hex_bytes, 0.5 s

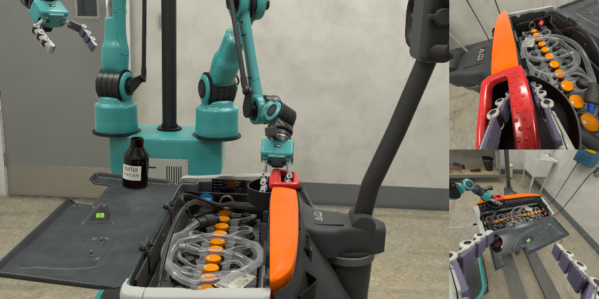R -379 121 1453, 59 63 -50, -63 -3 -78, 116. L 129 463 1328, -12 65 -75, -99 0 15, 31. Camera 502, 0 25 97, 100 -2 0

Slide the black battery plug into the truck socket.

7FC8057FD8008008000007EE7D97E88727F779CB6C
